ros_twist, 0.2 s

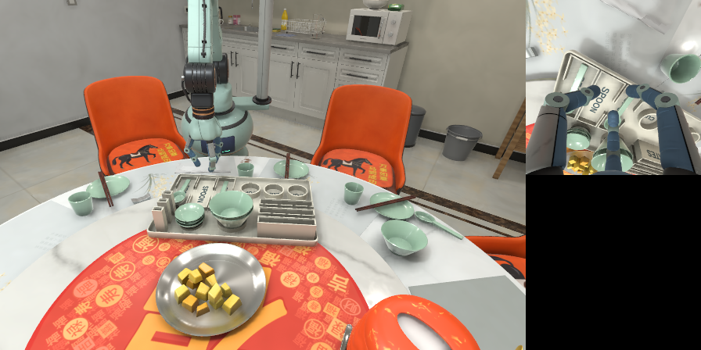R 416 -25 119, 1 -1 -100, 20 98 0, 44, tips 0 -30 147, 26 14 147, -25 15 147. Base. Camera 1200 28 569, -83 12 -54, 13 99 2

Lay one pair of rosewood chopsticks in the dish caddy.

twist: {linear: {x: -0.116, y: 0.227, z: -0.012}, angular: {x: 0.01, y: 0.01, z: -0.02}}
gripper: {position: 0.044}
thumb: {thumb_x: 0.000, thumb_y: 0.000, thumb_z: 0.000}
index: {index_x: 0.000, index_y: 0.000, index_z: 0.000}
middle: {middle_x: 0.000, middle_y: 0.000, middle_z: 0.000}
cmd_vel: {linear: {x: 0.000, y: 0.000}, angular: {z: 0.00}}
